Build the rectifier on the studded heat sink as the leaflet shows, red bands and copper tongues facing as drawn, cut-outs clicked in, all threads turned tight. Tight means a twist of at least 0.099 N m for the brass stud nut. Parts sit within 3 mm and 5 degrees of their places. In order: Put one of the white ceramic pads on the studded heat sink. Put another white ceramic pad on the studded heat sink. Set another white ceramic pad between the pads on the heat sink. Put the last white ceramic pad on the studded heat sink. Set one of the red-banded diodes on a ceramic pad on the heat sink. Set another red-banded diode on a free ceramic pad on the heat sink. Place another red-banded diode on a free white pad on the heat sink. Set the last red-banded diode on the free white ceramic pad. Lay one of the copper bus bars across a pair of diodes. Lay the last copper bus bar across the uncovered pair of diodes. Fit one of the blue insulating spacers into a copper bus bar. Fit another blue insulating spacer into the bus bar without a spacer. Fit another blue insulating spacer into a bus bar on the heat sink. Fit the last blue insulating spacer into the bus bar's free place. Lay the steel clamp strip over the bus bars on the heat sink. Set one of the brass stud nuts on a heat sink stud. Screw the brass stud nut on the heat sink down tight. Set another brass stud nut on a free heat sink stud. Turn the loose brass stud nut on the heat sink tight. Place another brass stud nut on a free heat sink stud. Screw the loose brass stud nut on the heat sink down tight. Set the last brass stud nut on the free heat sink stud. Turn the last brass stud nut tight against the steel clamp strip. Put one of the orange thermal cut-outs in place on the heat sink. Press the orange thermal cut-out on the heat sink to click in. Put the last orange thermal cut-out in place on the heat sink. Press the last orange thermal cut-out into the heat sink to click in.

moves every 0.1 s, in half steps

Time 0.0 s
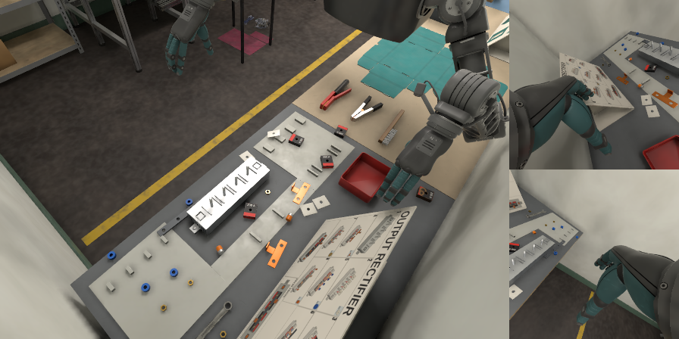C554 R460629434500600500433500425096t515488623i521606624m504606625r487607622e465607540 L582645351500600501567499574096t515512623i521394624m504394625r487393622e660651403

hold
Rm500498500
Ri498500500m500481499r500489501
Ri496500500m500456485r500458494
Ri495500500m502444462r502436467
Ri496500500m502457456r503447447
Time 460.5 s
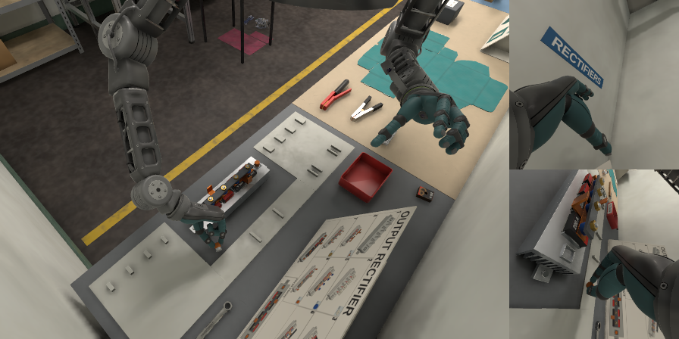C554 R478692332522584451591500542001t515535625i516559626m507544564r490542556e427604415 L561591334434515427459574553096t515512623i521394624m504394625r487393622e610628463

R499472504535538512500m500501499r500501499
R497474507541542511500
R495478507544544508500
R492482510543544505500
R490488512545544500500
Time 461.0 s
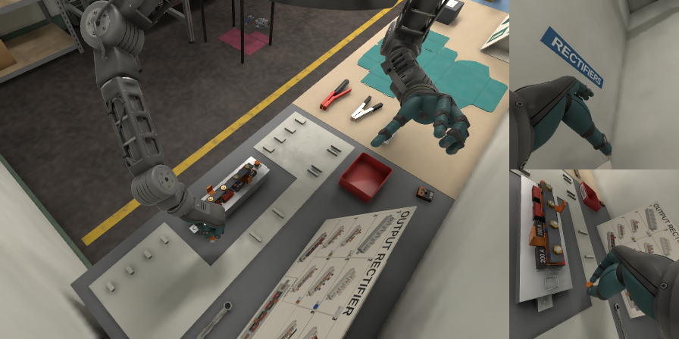C554 R475687335501598482600500504002t515535625i516559626m507545563r490543556e422596412 L560591334434515427459574553096t515512623i521394624m504394625r487393622e610628463

R488490512544544498500
R488492510544544494500
R486494511543544492500
R486496511543544488500
R486496511542544484500e501498496
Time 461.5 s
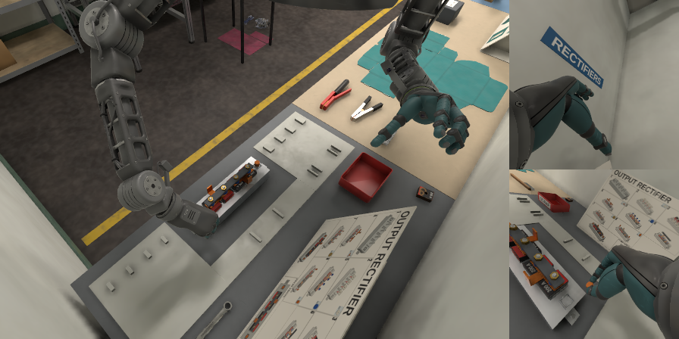C554 R472685340508597522593500464002t515535625i516559626m507545563r490543556e423595409 L560591334434515427459574553096t515512623i521394624m504394625r487393622e610628463

R482496513539542481500
R480496514537542477500
R479498518536544475500
R479498520534544474500
R477496520529542470500
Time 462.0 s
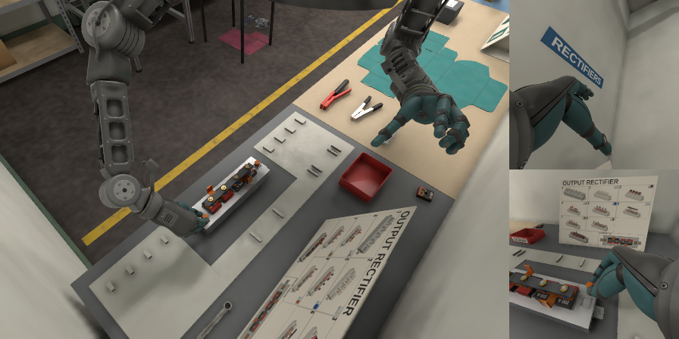C554 R468683345542580543571500430002t515535625i516559626m507545563r490543556e422597412 L560591334434515427459574553096t515512623i521394624m504394625r487393622e610628463

R479498520525538471500
R483498519520532474500
R485498517515524479500
R486502513510518486500
R492504510506512491500
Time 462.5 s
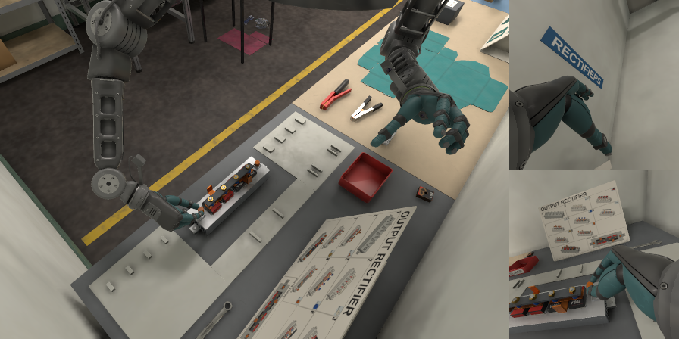C554 R465682349566563540552500414002t515535625i516559626m507545563r490543556e421599419 L560591334434515427459574553096t515512623i521394624m504394625r487393622e610628463

R497508505
R500510502
R500506500500500500500
hold
R500502500
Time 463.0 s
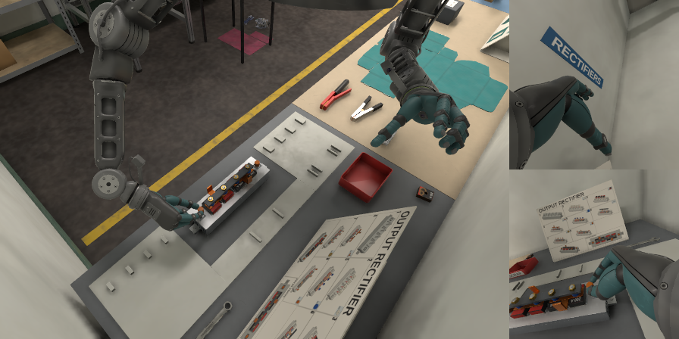C554 R465684350568562540551500414002t515535625i516559626m507545563r490543556e422601420 L560591334434515427459574553096t515512623i521394624m504394625r487393622e610628463

hold
hold
hold
hold
R500504498
R499508496
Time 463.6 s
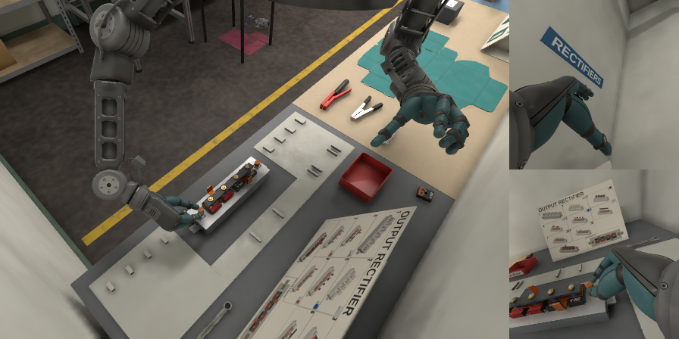C554 R465685349567562540551500414002t515535625i516559626m507545563r490543556e422601419 L560591334434515427459574553096t515512623i521394624m504394625r487393622e610628463

R501510494
R499512496
R500512498
R500510500
R500510498
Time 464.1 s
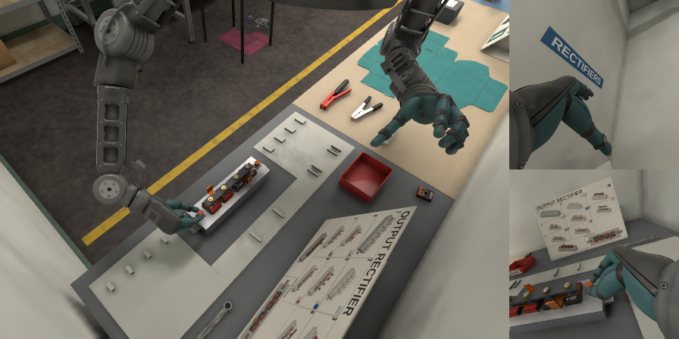C554 R464687348568562540551500414002t515534625i516558626m507545563r490543556e425603417 L560591334434515427458574553096t515512623i521394624m504394625r487393622e610628463

R502510500
R504508501
hold
R507508503
hold
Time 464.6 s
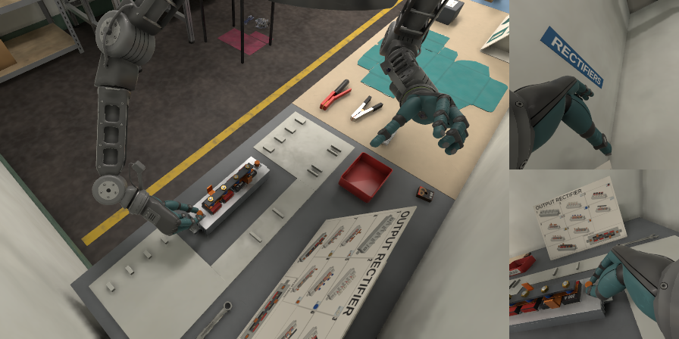C554 R464688348568562540551500414002t516534625i517558625m507545563r490543556e426603417 L560591334434515427458574553096t515512623i521394624m504394625r487393622e610628463

R507508503
Rt499508497i500494498
Rt500503499i500498499
Rt500499500i500501500
Rt500497500i500504500
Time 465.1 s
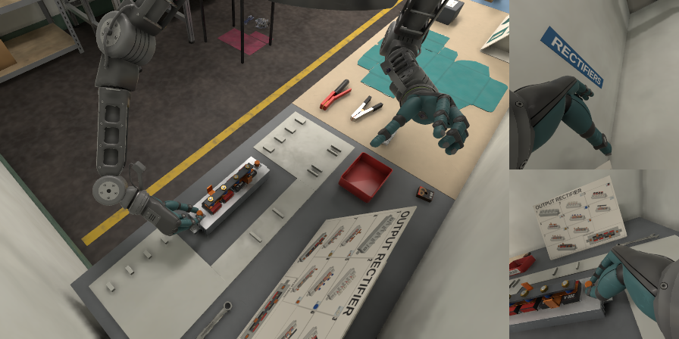C554 R464688348567562540551500414004t517532625i516558625m507545563r490543556e426604417 L560591334434515427458574553096t515512623i521394624m504394625r487393622e610628463

Rt500495500i500506500
Rt499492499i499510500m500500502r500498504
Rt499494499i499507500m500499507r500499505
Rt499497499m500499505r500500506
Rt499500500m500500506r500499506
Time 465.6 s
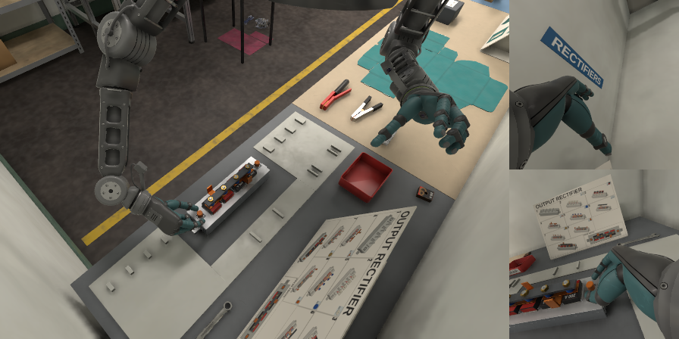C554 R465689349567562540551500414015t515525624i515568625m507543569r490542561e426604417 L560591334434515427459574553096t515512623i521394624m504394625r487393622e610628463

Rm500500502
Rm500500502r500498504
Rm500500502
hold
R500496500m500500502e495492497
R500482500498498502500m499500502
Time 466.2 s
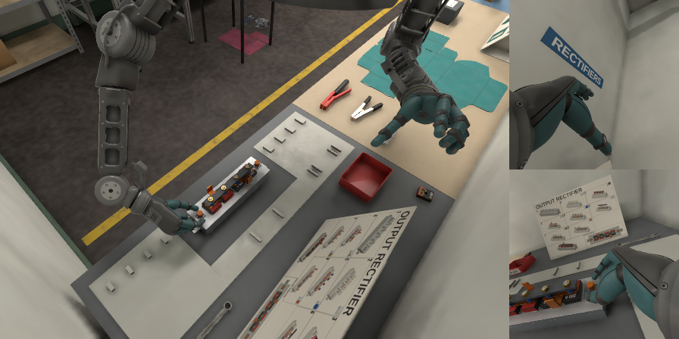C554 R465688349567562540551500414015t515526624i515568625m507543572r490540566e426603416 L561591334434515427459574553096t515512623i521394624m504394625r487393622e610628463

R502466498495498507500
R506452497489494518500m500500502
R509442496481488530500
R517434495472482539500
R523438494468480546500
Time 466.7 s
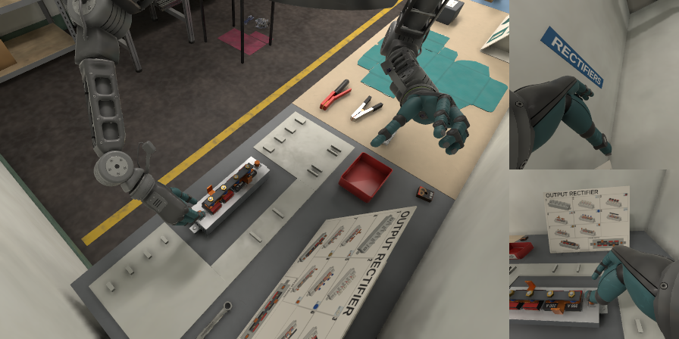C554 R466675347545583533560500420015t515526624i515568625m507543574r490540566e414590423 L560591334433515427459574553096t515512623i521394624m504394625r487393622e610628463

R528458495464478547500
R530484495463478545500
R522518498465480541500
R512542500465482535500
R505548503472486527500e503506495
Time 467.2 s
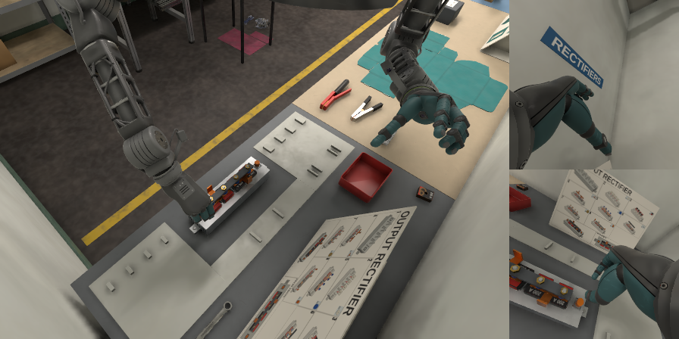C554 R470676346508599510572501431015t515526624i515568625m507543574r490540566e410583424 L560591334434515427459574553096t515512623i521394624m504394625r487393622e610628463

R505540503479490518500
R500528500488494510500
R500520502
hold
hold
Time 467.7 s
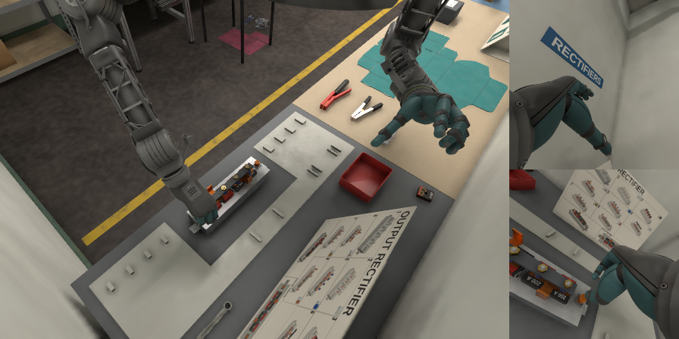C554 R470683346499600500575500434015t515526624i515568625m507543574r490540566e411585423 L560591334434515427459574553096t515512623i521394624m504394625r487393622e610628463

R498500500
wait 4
R500502500
R498504500
R498510500
R498512502
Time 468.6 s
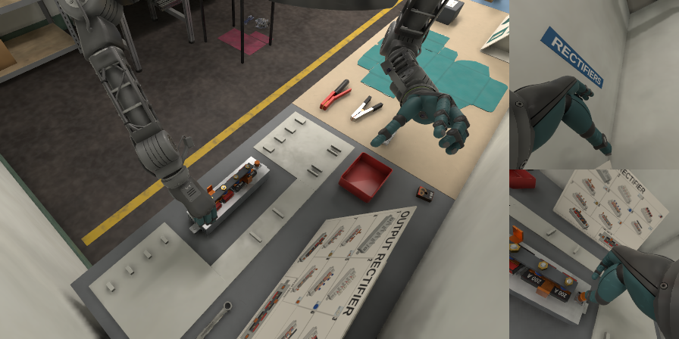C554 R470685346499600500575500434015t515526624i515568625m507543574r490540566e411585423 L560591334434515427459574553096t515512623i521394624m504394625r487393622e610628463

R500512502
R498512500
R496516503
R499520504t499501500
R499524506
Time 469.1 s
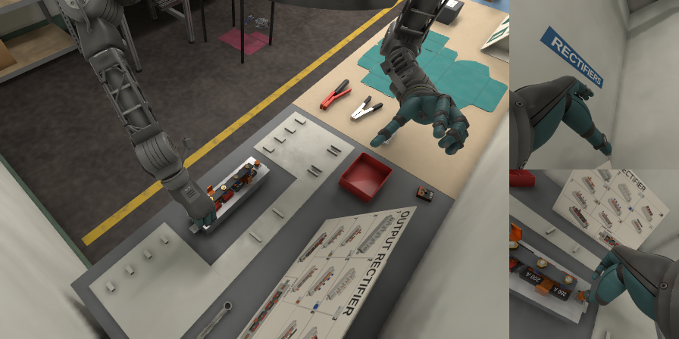C554 R469685345499600500575501434014t517526624i515568625m507543574r490540566e411586422 L560591334434515427458574553096t515512623i521394624m504394625r487393622e610628463

R499528508t497500501
Rt496500501
Rt495500501
Rt493500501
R502526510498500498500
Rt492499501
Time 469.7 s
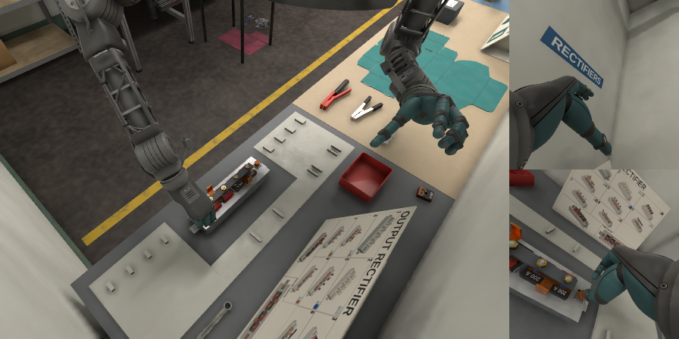C554 R469685345499600501575502434013t519527624i515568625m507543574r490540566e412586422 L560592334434515427458574553096t515512623i521394624m504394625r487393622e610628463

Rt491499501
R503524508
R503514508t490499500
R503500506
R502486502t492498500
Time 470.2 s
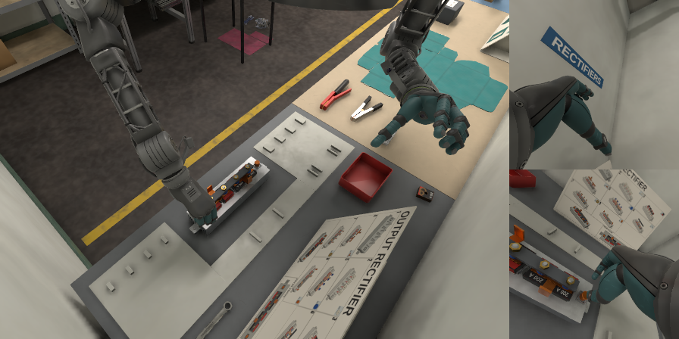C554 R470685346499600501575502434014t510527624i515568625m507543574r490540566e411586423 L561592334434515427459574553096t515512623i521394624m504394625r487393622e610628463

R502474498
R502480498t504499500
R502494500t506501500
hold
hold
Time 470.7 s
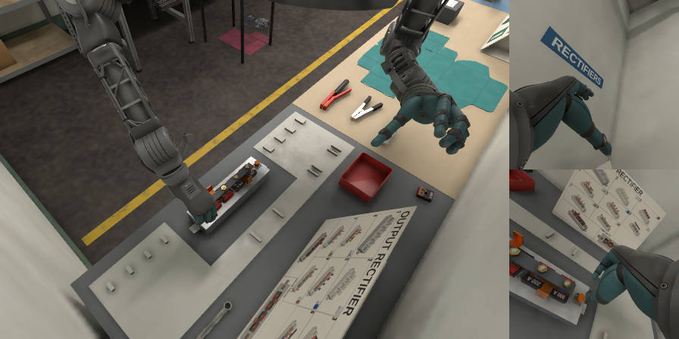C554 R470682346499600500575500434014t514526625i515568625m507543574r490540566e410584424 L560591334434515427459574553096t515512623i521394624m504394625r487393622e610628463

R500486500
R500470500t501494500i500505500
R496450503t501488500i500511500
R495436507
R490422510
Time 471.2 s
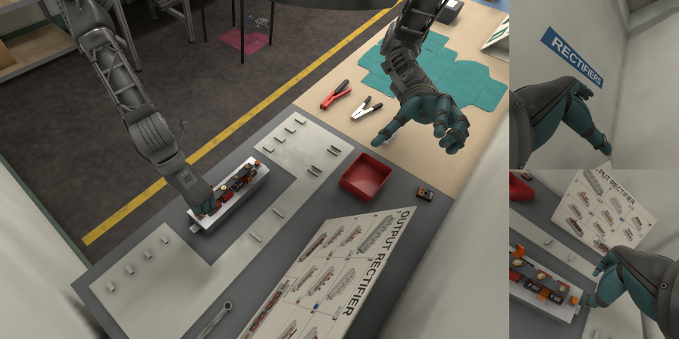C554 R469670347499600500575500434030t515516625i515578625m507543575r490540566e407578426 L560591334434515427459574553096t515512623i521394624m504394625r487393622e610628463

R488416510
R488422510
R492438510
R493456507
R496472503
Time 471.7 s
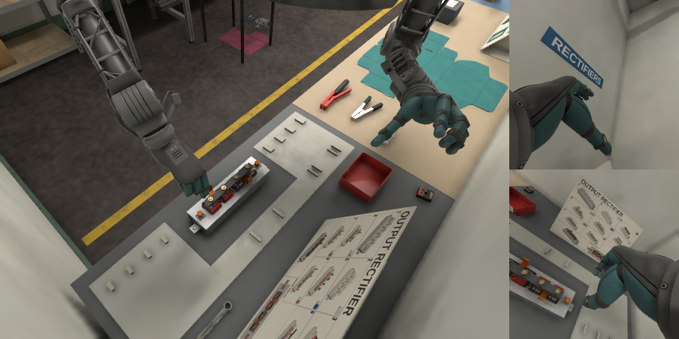C554 R466653349499600500575500434032t515514625i515579625m507543575r490540566e403567432 L560591334434515427459574553096t515512623i521394624m504394625r487393622e610628463

R498488502
hold
hold
hold
hold
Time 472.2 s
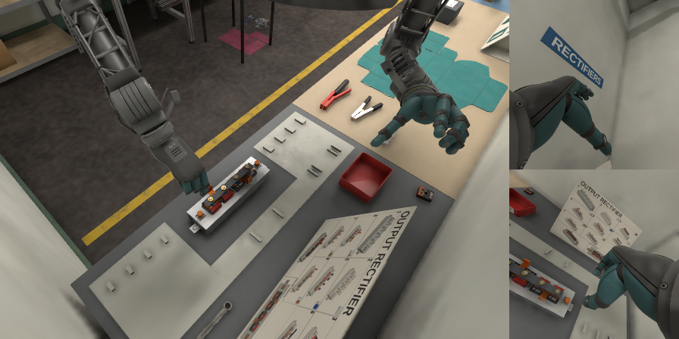C554 R466652349499600500575500434032t515514625i515579625m507543575r490540566e403567433 L560591334434515427459574553096t515512623i521394624m504394625r487393622e610628463

hold
hold
hold
hold
hold
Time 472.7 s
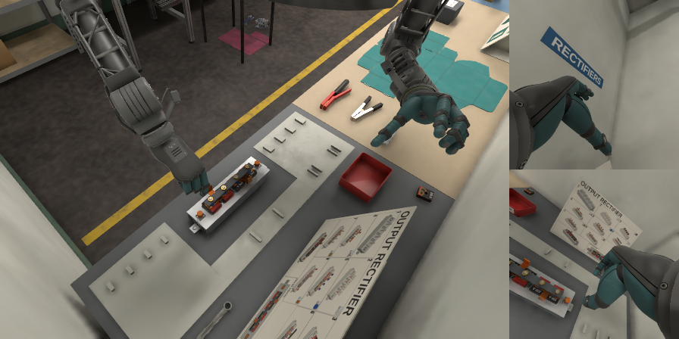C554 R466652349499600500575500434032t515514625i515579625m507543575r490540566e403567433 L560591334434515427459574553096t515512623i521394624m504394625r487393622e610628463

done
